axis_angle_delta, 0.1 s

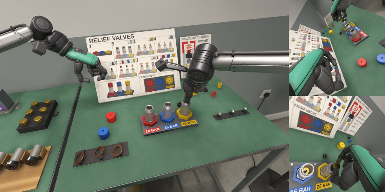R 579 10 95, 0 -1 -100, 100 -1 0, 7, tips 18 31 106, 18 61 108, 6 45 64, -10 42 58, -22 41 52. L 521 361 152, 0 0 -100, -51 86 0, 13, tips 17 -27 107, 17 -67 108, 6 -43 74, -10 -41 66, -22 -40 59. Base. Head 18 30. Camera 154 28 432, 74 26 -62, 30 -95 -5

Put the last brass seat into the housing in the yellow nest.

right position: -0.2 0.0 -0.5; gripper: 0.0; thumb: 0.0 0.2 -0.1; index: 0.1 -0.5 -0.2; middle: 0.0 0.0 0.0; ring: 0.0 0.0 0.0; little: 0.1 -0.1 0.1
left position: 0.0 0.0 0.0; index: 0.0 0.0 0.0; middle: 0.0 0.0 -0.1; ring: 0.0 0.0 0.0; little: 0.0 0.0 0.0
base: 0.0 0.0 0.0
